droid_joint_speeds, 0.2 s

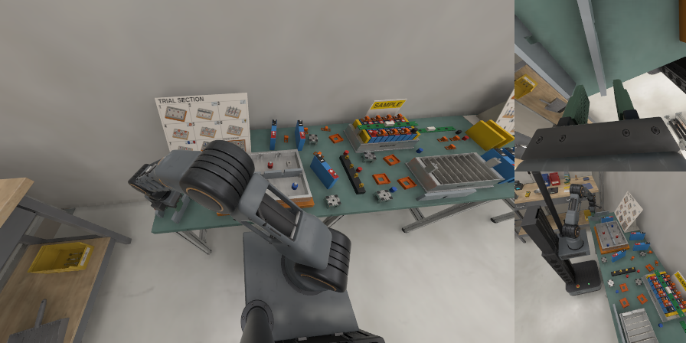R joints -62 43 87 0 50 80, 306 461 98, 1 1 -100, -31 -95 -1, 40. Torso joints 522. Base. Head -5 56. Camera 11 160 718, 56 -5 -83, -9 -100 0

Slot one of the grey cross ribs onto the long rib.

[0.05, 0.02, 0.01, 0.00, -0.04, -0.05, 0.58, 0.001, 0.000, 0.000, 0.00, 0.00, 0.00]
